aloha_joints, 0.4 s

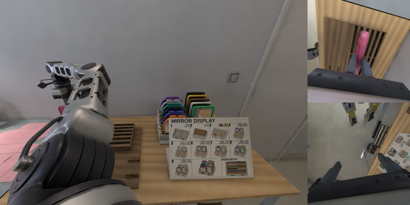R joints 127 37 -90 113 -54 98 -101, 324 -109 405, 0 0 -100, 0 100 0, 110. L joints 130 64 65 52 70 92 29, 8 757 296, 0 0 -100, 53 85 0, 15. Torso joints 477. Base. Head 55 25. Camera 93 76 563, 52 74 -42, 82 -57 0
[2.262, 1.114, 1.130, 0.902, 1.226, 1.598, 0.501, 0.14, 2.209, 0.641, -1.572, 1.965, -0.948, 1.714, -1.771, 1.00, 0.477, 0.000, 0.000, 0.000, 0.961, 0.436]

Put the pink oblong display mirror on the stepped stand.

[2.259, 1.108, 1.134, 0.908, 1.225, 1.598, 0.502, 0.00, 2.207, 0.644, -1.572, 1.965, -0.949, 1.714, -1.774, 1.00, 0.477, 0.007, 0.000, -0.060, 0.960, 0.436]
